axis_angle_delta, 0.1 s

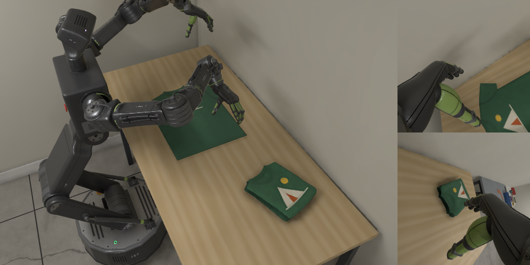R 518 -319 255, -24 -22 -94, 67 -74 0, 96, tips 15 -12 123, 21 106 124, 4 106 125, -13 107 122, -28 104 102. L 575 72 423, 0 0 -100, -100 0 0, 96, tips 15 12 123, 21 -106 124, 4 -106 125, -13 -107 122, -28 -104 102. Base. Camera -6 -1287 1261, 27 65 -71, 91 -41 -3

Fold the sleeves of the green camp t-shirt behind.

right position: 0.0 0.1 0.0; rotation: -0.14 0.13 0.98 0.1; thumb: 0.0 0.0 0.0; index: 0.0 0.0 0.0; ring: 0.0 0.0 0.0
left position: 0.0 0.1 -0.1
base: 0.0 0.0 0.0
